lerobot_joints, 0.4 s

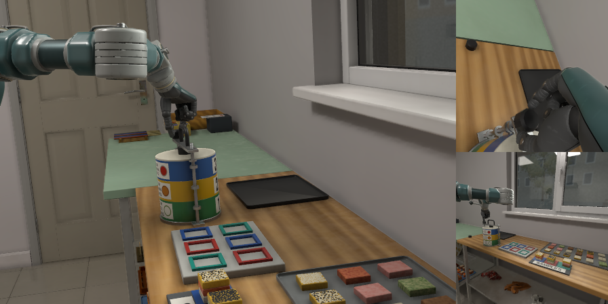R joints 73 83 -78 125 64 -56 38, 472 -271 1052, 0 0 -100, 98 20 0, 21, tips 14 22 124, 16 71 125, 7 45 69, -10 41 63, -22 41 56. Torso joints 779. Base. Camera -594 -1382 1272, 74 65 -18, 65 -76 -7
{"j1.pos": 72.6, "j2.pos": 83.2, "j3.pos": -77.8, "j4.pos": 125.1, "j5.pos": 63.7, "j6.pos": -55.8, "j7.pos": 37.7, "grip.pos": 22, "thumb_x.pos": 14.1, "thumb_y.pos": 22.1, "thumb_z.pos": 123.9, "index_x.pos": 15.8, "index_y.pos": 71.0, "index_z.pos": 125.0, "middle_x.pos": 6.7, "middle_y.pos": 45.0, "middle_z.pos": 68.9, "ring_x.pos": -10.1, "ring_y.pos": 41.0, "ring_z.pos": 62.6, "little_x.pos": -21.6, "little_y.pos": 40.8, "little_z.pos": 56.4, "t1.pos": 779.1, "forward.pos": 0.0, "left.pos": 0.0, "turn_left.pos": 0.0}

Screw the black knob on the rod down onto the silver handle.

{"j1.pos": 72.7, "j2.pos": 83.2, "j3.pos": -77.8, "j4.pos": 124.9, "j5.pos": 63.7, "j6.pos": -55.9, "j7.pos": 37.6, "grip.pos": 7, "thumb_x.pos": -2.9, "thumb_y.pos": 32.8, "thumb_z.pos": 124.2, "index_x.pos": 32.5, "index_y.pos": 60.8, "index_z.pos": 124.7, "middle_x.pos": 6.7, "middle_y.pos": 45.0, "middle_z.pos": 68.2, "ring_x.pos": -10.2, "ring_y.pos": 41.0, "ring_z.pos": 62.2, "little_x.pos": -21.5, "little_y.pos": 40.9, "little_z.pos": 55.8, "t1.pos": 779.1, "forward.pos": 0.0, "left.pos": 0.1, "turn_left.pos": 0.0}
